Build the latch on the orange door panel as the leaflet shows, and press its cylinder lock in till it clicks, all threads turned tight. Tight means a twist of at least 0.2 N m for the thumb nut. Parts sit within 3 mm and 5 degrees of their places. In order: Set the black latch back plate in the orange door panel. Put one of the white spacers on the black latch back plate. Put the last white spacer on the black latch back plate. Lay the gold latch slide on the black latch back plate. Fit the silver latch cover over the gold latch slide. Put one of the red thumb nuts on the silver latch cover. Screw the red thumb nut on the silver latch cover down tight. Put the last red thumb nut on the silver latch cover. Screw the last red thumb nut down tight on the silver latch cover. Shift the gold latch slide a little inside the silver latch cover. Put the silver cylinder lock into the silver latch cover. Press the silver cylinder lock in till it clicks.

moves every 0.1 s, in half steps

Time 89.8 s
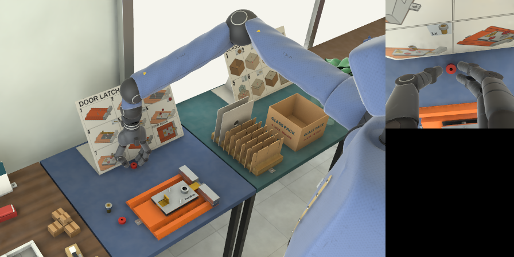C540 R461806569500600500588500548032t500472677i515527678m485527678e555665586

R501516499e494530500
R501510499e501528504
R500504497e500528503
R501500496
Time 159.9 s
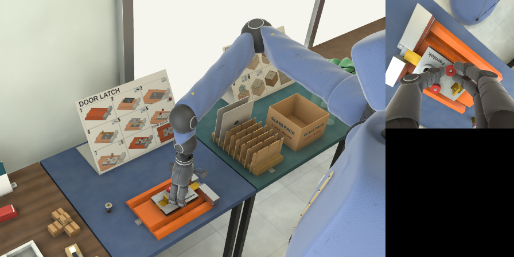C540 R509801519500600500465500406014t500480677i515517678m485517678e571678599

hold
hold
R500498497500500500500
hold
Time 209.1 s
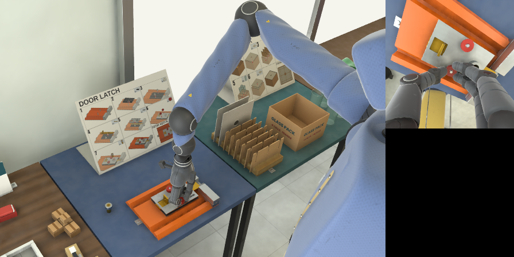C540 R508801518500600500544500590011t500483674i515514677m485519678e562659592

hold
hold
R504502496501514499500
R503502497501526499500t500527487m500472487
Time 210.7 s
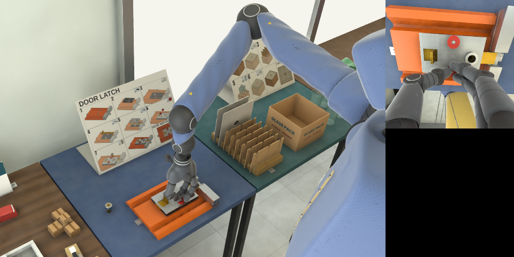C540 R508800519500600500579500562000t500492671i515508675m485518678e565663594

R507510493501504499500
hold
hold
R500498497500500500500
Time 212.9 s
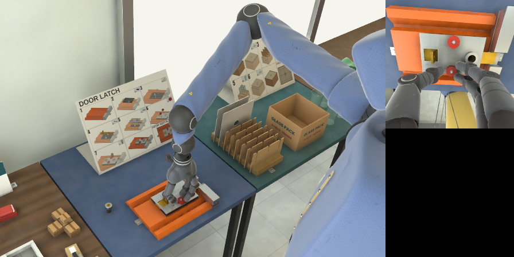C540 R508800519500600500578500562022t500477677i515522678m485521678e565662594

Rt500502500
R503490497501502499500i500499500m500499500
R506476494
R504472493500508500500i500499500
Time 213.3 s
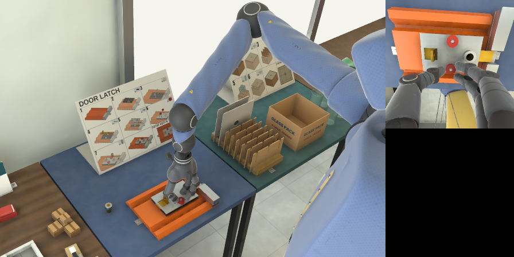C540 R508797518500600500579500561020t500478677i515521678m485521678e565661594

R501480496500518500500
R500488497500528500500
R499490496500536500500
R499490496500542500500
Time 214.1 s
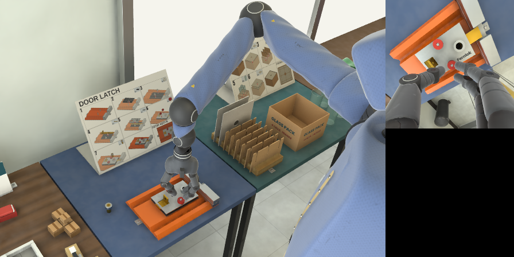C540 R507792518500600500600500498020t500478677i515520678m485520678e567661595

R497490497500560500500
R497490497500562500500
R494490497501560501500e506508506
R494492497501560501500e504506504
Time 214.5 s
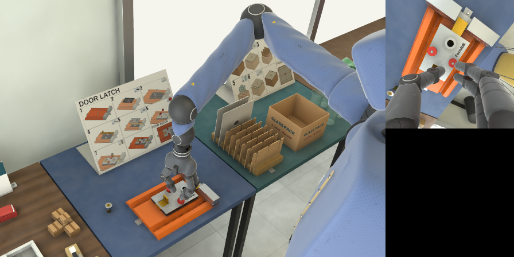C540 R506790518499600499589500454020t500478677i515520678m485520678e568663596

R496492496500560500500e506508506
R496492496500562500500e506512506
R493492496500560500500e503512503
R491494497500560500500e503514503
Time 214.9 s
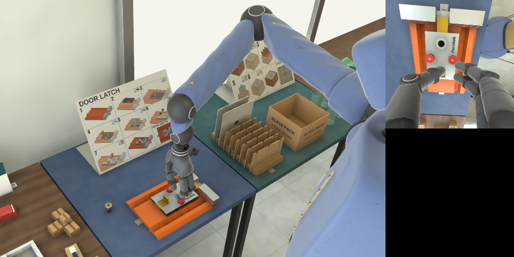C540 R505789518499600499558499419020t500478677i515520678m485520678e568665596

R493494499501560501500e504512504
R493494499501562501500e501502501
R493494496499560501500e494476492
R490494496499560501500e496478496
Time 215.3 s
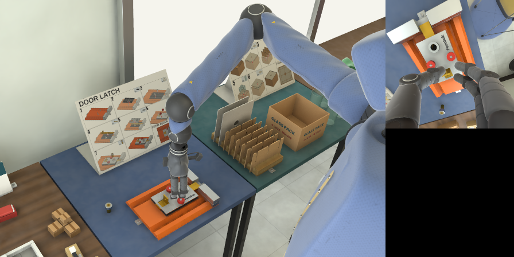C540 R503789518499600499515499401020t500478677i515520678m485520678e567663596

R491496497500560500500e499500499
R491498497500562500500e500514500
R493500499500560500500e500518500
R490496499500558500500
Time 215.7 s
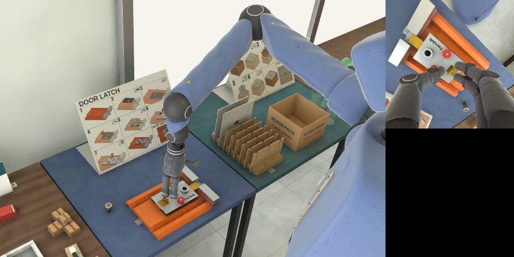C540 R501788518499600499469499405020t500478677i515520678m485520678e567664595

R491500497500560500500
R491500494500556500500e497514500
R490500496500548500500e493482496
R491500497500540500500e489472489
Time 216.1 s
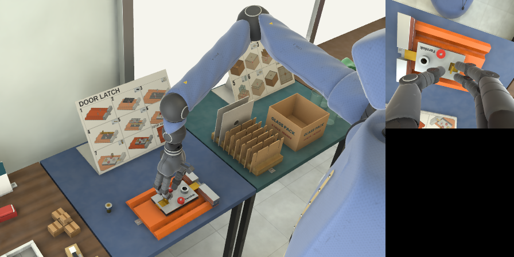C540 R499789518499600499434499425020t500478677i515520678m485520678e565664594

R494500497501534501500e496490496
R493504496500526500500
R490506499500516500500
R489518497500510500500
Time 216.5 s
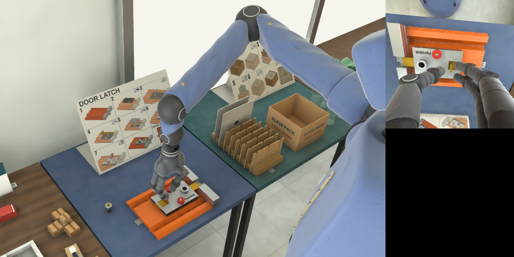C540 R497791518499600499422499437020t500478677i515520678m485520678e563664593

R491528497
R494526497
R497512497
hold
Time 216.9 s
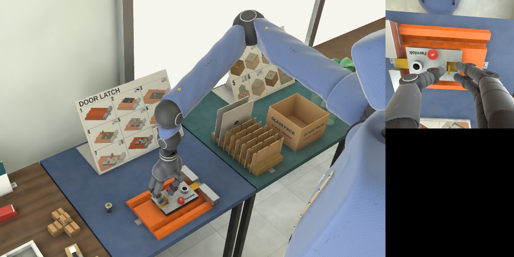C540 R495796518499600499421499438020t500478677i515520678m485520678e562668592

R503498497
hold
hold
R500500497
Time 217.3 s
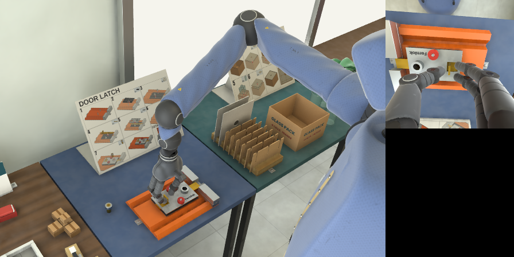C540 R496796518499600499422499438020t500478677i515520678m485520678e562668592

R501510499
R501520499
R501520499
R501514499
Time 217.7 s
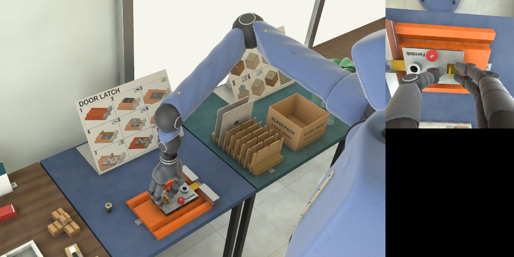C540 R496800518499600499422499438020t500478677i515520678m485520678e562671592

R500508497
R500504497
hold
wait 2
Rt500506500i500495500m500495500
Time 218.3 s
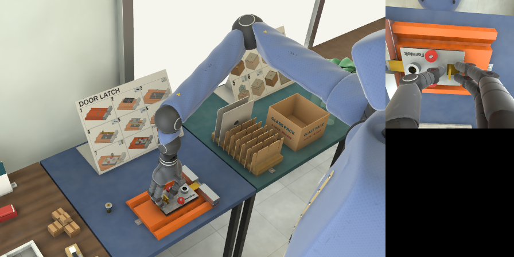C540 R496801518499600499422499438020t500478677i515520678m485520678e562672592

hold
Rt500506500i500495500m500495500
Rt500506500i500495500m500495500
Rt500506500i500495500m500495500
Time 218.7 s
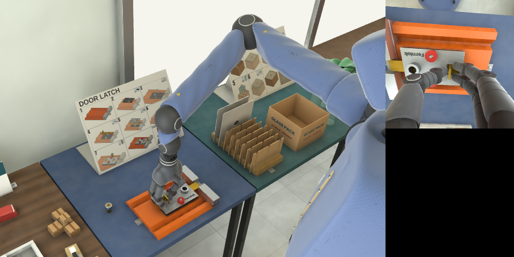C540 R496801518499600499422499438007t500485677i515515678m485515678e562672592

Rt500506500i500495500m500495500
Rt500501500i500495500m500498500
Rt500502499i500499500
Rt500509496i500495497m500493497
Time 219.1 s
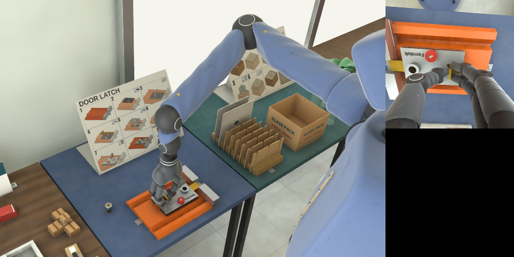C540 R495801518499600499422499438001t500488677i515511679m485512679e562672592

Rt500517492i500490495m500488495
Rt500521489i500486493m500484493
Ri500486494
Rt500519491
Rm500484493
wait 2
R503496497
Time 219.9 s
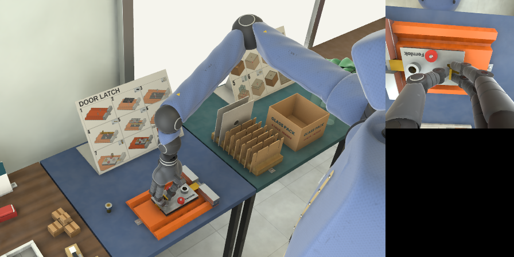C540 R496801519499600499422499438000t500491676i515510678m485512678e562672592

R504496499
R504498501
R503498500e503494503
Re500496500
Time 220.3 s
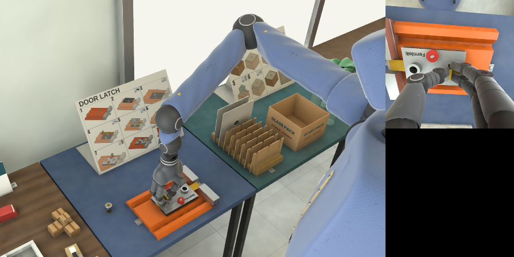C540 R496801519499600499422498438000t500491676i515510678m485512678e562671593

hold
hold
hold
hold
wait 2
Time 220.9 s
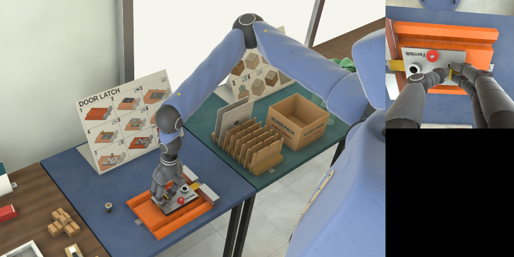C540 R496801519499600499422499438000t500491677i515510678m485512678e562671593

R503496497
R504496499
hold
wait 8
Rt500509496i500493497m500492497
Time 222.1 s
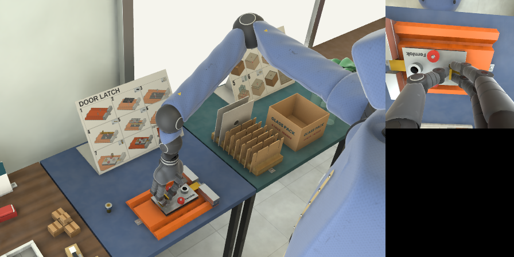C540 R496801519499600499422499438000t500491677i515510678m485512678e562671593

Rt500501500i500499500m500499500
Rt500499500i500501500m500501500
Rt500498500i500503500m500503500
R501498499t500497499i500504499m500504499
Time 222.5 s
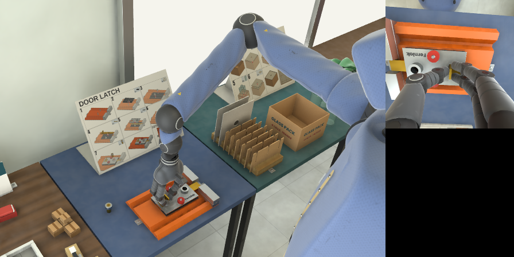C540 R497801519499600499422499438003t500488677i515513678m485514679e562671593

Rt500491499i500508499m500508499
Rt500490500i500508500m500506500
Rt500493500i500504501
Rm500501500
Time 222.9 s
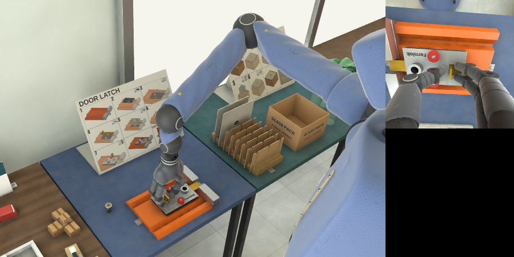C540 R497801519499600499422499438019t500479677i515520678m485520678e562671593

hold
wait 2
R499478496t500494500i500506500m500505500
R493458496501500501500
R474446495501500507500
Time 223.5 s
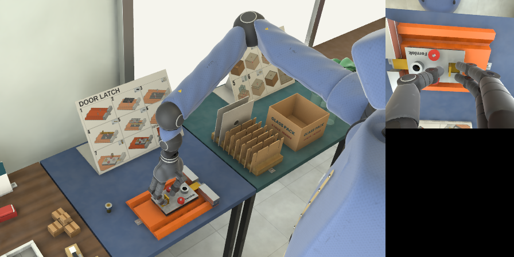C540 R496797519498600500422498438027t500474677i515524678m485524678e563668593

R456444491503500514500
R442454488507500524500e494476494
R429466487509500531500e491482492
R411476485507500530500
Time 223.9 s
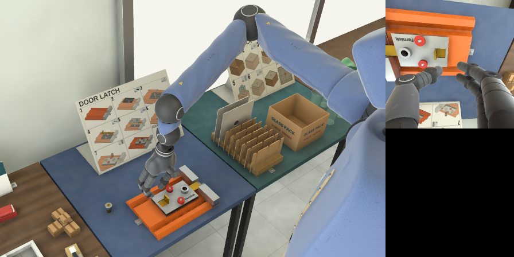C540 R483787518482598504423488438030t500473677i515526678m485525678e561662591

R397484483504500524500
R392494484500500500500
R398508484494500475500e414504427
R409514484493500468500e410506417
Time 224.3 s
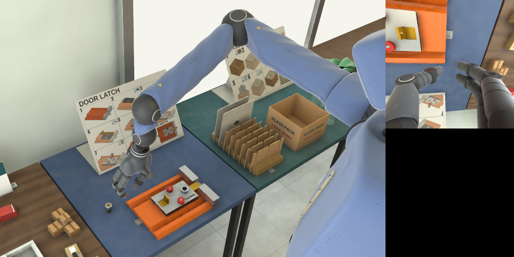C540 R460786515483599503423489438030t500473677i515526678m485525678e548663580

R429516487496500473500e427518429
R440524489497500483500e439528437
R448530491498500490500
R467536493500500494500
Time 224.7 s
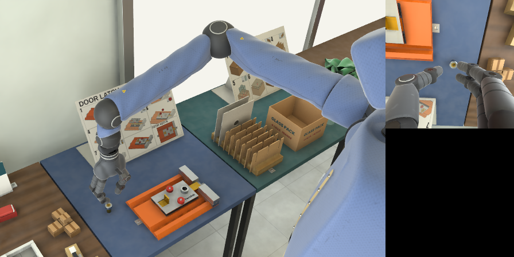C540 R446792513499600499422499438030t500473677i515526678m485525678e534668566

R486536494
R494522497
R500506497
hold
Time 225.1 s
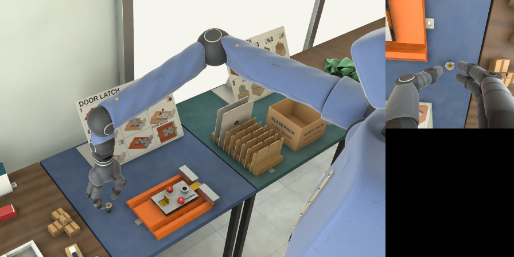C540 R444797512500600500422500438030t500473677i515526678m485525678e531672563

R501498499
hold
hold
hold
R504504496
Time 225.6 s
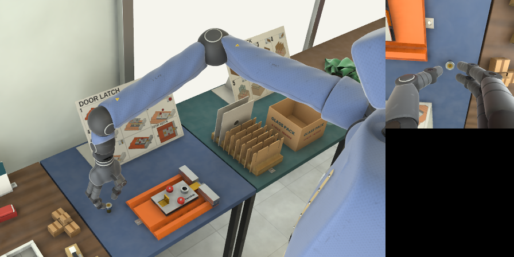C540 R444798512499600500422499438030t500473677i515526678m485525678e531672563

R506512494
R506518494
R506518494
R504516496
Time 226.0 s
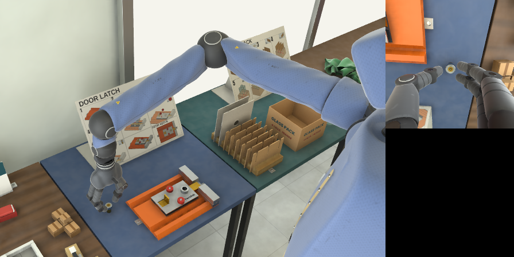C540 R445801512500600500422500438030t500473677i515526678m485525678e531674563

R503514497
R503508497
R501504496
hold
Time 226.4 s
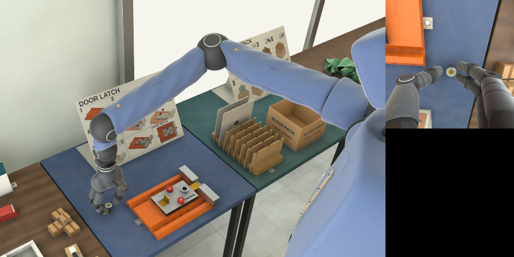C540 R445804512500600500422499438030t500473677i515526678m485525678e531676563

hold
hold
Rt500505500i500495500m500495500
hold
Rt500505500i500494500m500495500
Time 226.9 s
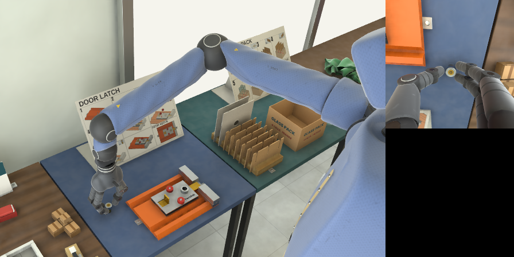C540 R445804512499600500422499438022t500477677i515522678m485521678e531676563

Rt500505500i500494500m500495500
Rt500505500i500494500m500495500
Rt500505500i500494500m500495500
Rt500499500i500494500m500500499
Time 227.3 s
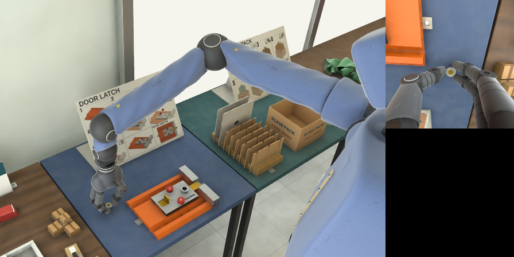C540 R445804512499600500422499438014t500480677i515516679m485518679e531676563

Rt500502499i500498499m500498499
Rt500507497i500496498m500495498
Rt500509497m500494499
Ri500496498
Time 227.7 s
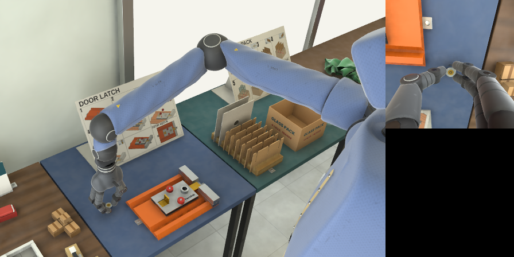C540 R445804512499600500422499438013t500481676i515515678m485518678e531676563

Rm500494498
Ri500495498
hold
hold
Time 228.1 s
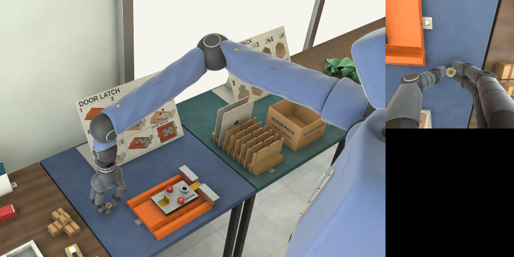C540 R445804512499600500422499438013t500481676i515515678m485518678e531676563

R501482499
R504464499500498500500e503478503
R513450501500494503500e513466515
R527446504501488504500t500508497i500494498m500493498e524464527
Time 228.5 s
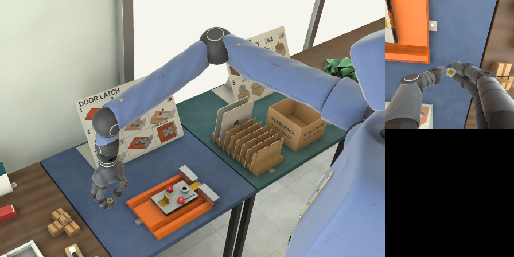C540 R447796512498600500424498435013t500481676i515515678m485518678e533671566

R537444508503480511500t500509497e540462545
R548456511506474517500i500493497m500492497e553466555
R552456515507470524500e564462563
R560466514510466527500e571468564
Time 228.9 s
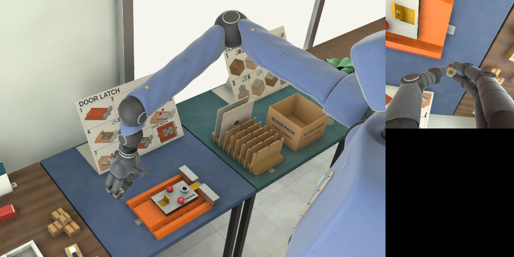C540 R458787516482598503440492421012t500481676i515515678m485517678e545662577

R565460516516460527500
R575468518519454521500
R581470520520448511500
R582474522520446500500
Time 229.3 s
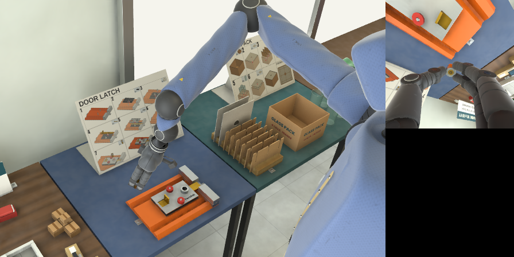C540 R474780520467594507473498404012t500481676i515515678m485517678e561654589

R582482522520446491500e553464529
R581486523517446483500e547464524
R578492523511450474500e540472519
R572498521504456467500e531478514
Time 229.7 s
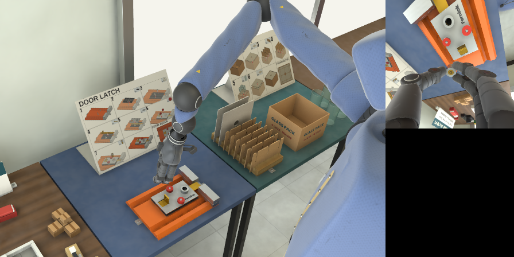C540 R492778526476597506513509401012t500481676i515515678m485517678e571646595

R567504521500460466500
R560508519497466469500
R554512516494472475500
R552516515496476479500
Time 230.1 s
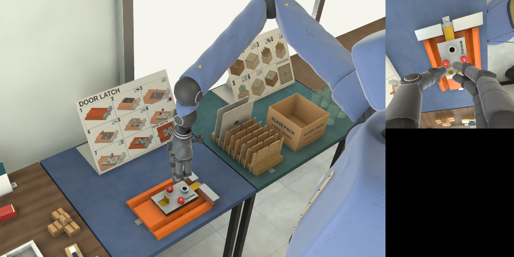C540 R505781530495600500539501408012t500481676i515515678m485517678e576644597

R545522514498480487500
R538526510500484494500e516512513
R526532505500492497500
R513532501
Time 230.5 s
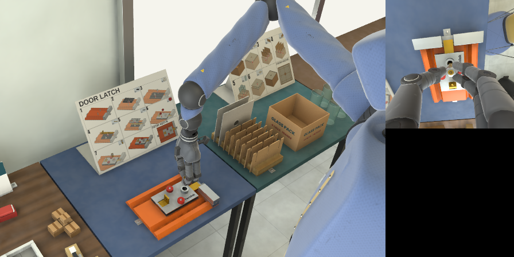C540 R512788533500600499548499412012t500481676i515515678m485517678e579647599

R506522497
hold
R500498497
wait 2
R499502499
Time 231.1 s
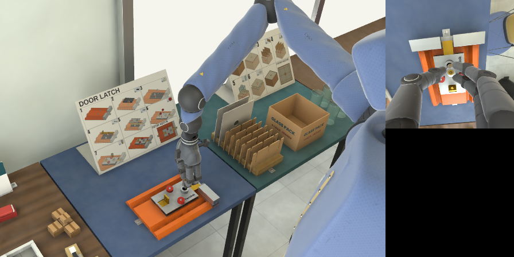C540 R513790533500600499548499412012t500481676i515515678m485517678e578649600

R497506497
R497506497
R499504499
R501502499t500510496i500494498m500492497
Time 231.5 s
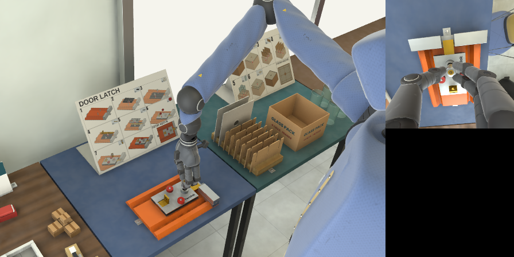C540 R512792533500600499548499412012t500481676i515515678m485517678e577651599

R503500497
hold
hold
R500498497
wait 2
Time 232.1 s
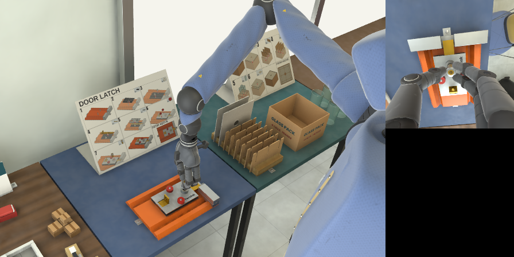C540 R512792533500600499548499412012t500482676i515515678m485517678e577651600

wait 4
R500498497
hold
R500500497
R500504497
R500506497
R500506497
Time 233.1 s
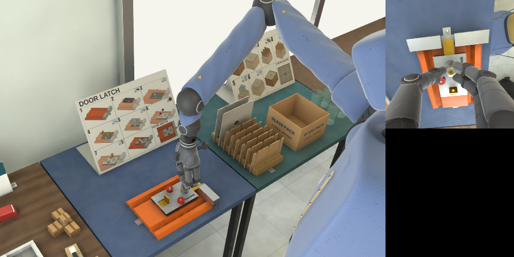C540 R512794533500600499548499412012t500482676i515515678m485517678e577652600

R501506499
R503508497
R501508496
R500506497
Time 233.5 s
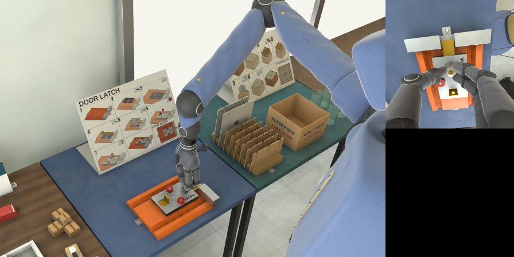C540 R512796533500600499548499412012t500482676i515515678m485517678e576654600

R500506497
R500506497
R501504499e503504503
Re501500501
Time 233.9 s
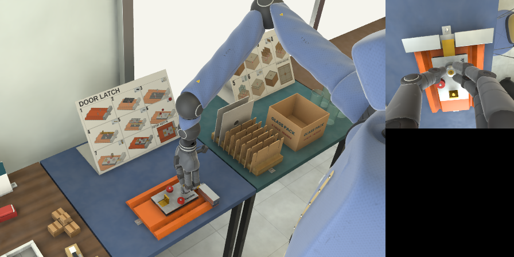C540 R512798533500600499548499412012t500482676i515515678m485517678e576655600

hold
hold
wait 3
R501498496t500505498i500497499m500496498
Rt500501500i500499500m500499500
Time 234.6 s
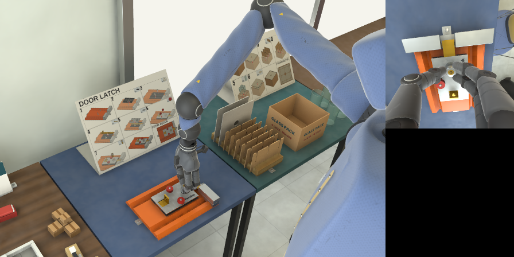C540 R512798533500600499548499412012t500482676i515515678m485518678e576655599

Rt500498500i500501500m500501500
Rt500497500i500503500m500503500
Rt500497500i500504500m500504500
hold
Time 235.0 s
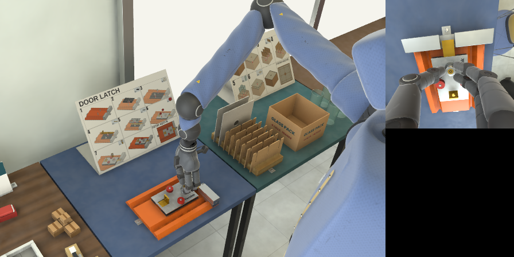C540 R512798533500600499548499412018t500478677i515518678m485520678e576655599

Ri500504500
Rt500499500
R500494497
R500488497
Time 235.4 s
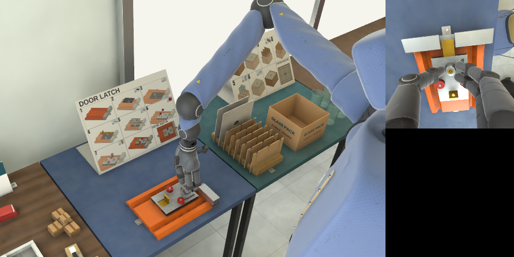C540 R512798533500600499548499412022t500477677i515521678m485522678e576655599

R500484497
R500480497
R501482499
R501486499
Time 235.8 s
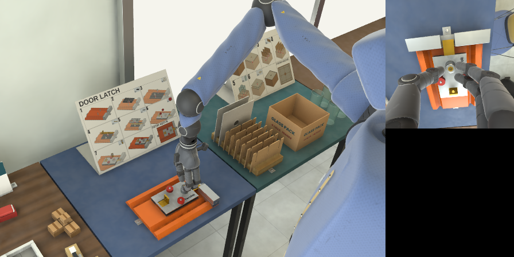C540 R512794533500600499548499412023t500477677i515522678m485522678e577652600

R500490497
hold
hold
hold
